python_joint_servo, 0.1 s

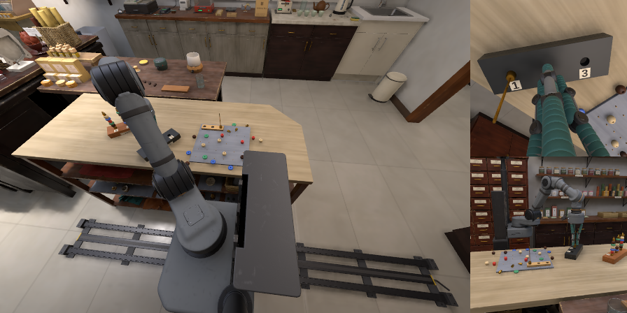R joints 49 2 27 93 -19 70 -70, 406 -415 71, 1 0 -100, 0 -100 0, 14. Torso joints 677. Camera -53 96 661, 6 -59 -81, -100 -10 0
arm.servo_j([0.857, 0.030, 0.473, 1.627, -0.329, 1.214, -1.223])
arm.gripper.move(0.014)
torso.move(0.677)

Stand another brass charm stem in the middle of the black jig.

arm.servo_j([0.854, 0.031, 0.482, 1.634, -0.323, 1.194, -1.216])
arm.gripper.move(0.008)
